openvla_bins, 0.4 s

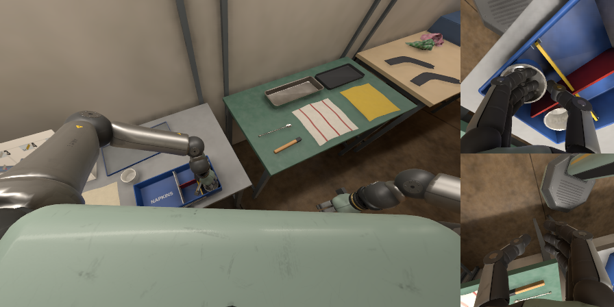R 405 237 646, -14 50 85, -94 20 -27, 21, tips 0 -20 144, 23 19 146, 0 19 146, -23 19 147. L -119 152 801, 0 48 88, -94 -29 16, 10, tips 0 23 146, 23 -10 148, 0 -5 144, -23 -12 147. Base. Camera 823, 0 -47 -88

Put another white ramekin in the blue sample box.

128 128 128 128 128 128 44 128 128 128 128 128 128 128 128 128 128 128 128 129 128 129 128 128 128 51 128 128 128 128 123 127 128 119 129 128 124 128 128 128 128
